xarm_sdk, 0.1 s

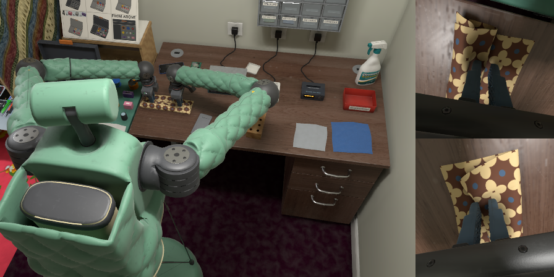R 764 -35 189, 0 0 -100, -100 0 0, 12. L 767 115 189, 0 -1 -100, 100 0 0, 12. Base. Camera -483 -491 1673, 57 15 -81, 19 -98 -5
right.set_servo_cartesian([764.5, -35.4, 188.7, 179.7, -0.1, -89.8])
right.set_gripper_position(95)
left.set_servo_cartesian([766.7, 114.9, 188.6, -179.7, 0.4, 90.2])
left.set_gripper_position(90)
base.move(0.0, 0.0, 0.0)

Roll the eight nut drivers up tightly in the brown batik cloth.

right.set_servo_cartesian([767.6, -35.6, 188.1, 179.8, -0.1, -89.8])
left.set_servo_cartesian([770.6, 115.4, 188.0, -179.8, 0.4, 90.2])
